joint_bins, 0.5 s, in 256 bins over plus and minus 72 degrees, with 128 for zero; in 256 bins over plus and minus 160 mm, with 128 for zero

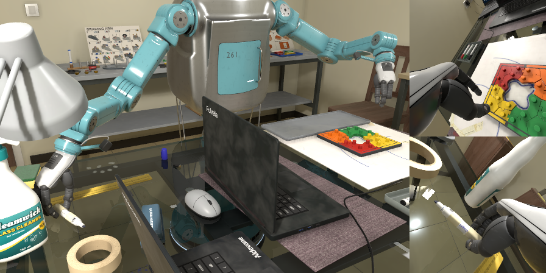R joints 9 39 37 72 12 -64 31, 357 -726 14, 0 0 -100, 38 -92 0, 18, tips 16 29 124, 24 63 125, 7 61 125. L joints 34 55 -17 100 73 -72 -21, 511 336 143, 0 0 -100, -76 64 0, 12, tips 15 -28 124, 15 -66 125, 7 -43 74. Torso joints 277. Base. Camera 1119 -806 469, -78 51 -37, 55 83 -1

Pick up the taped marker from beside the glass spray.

126 127 129 131 127 127 129 9 128 126 129 128 128 128 128 129 129 128 128 128 128 128 128 128 31 128 128 128 128 128 128 128 128 128 128 128 128 128
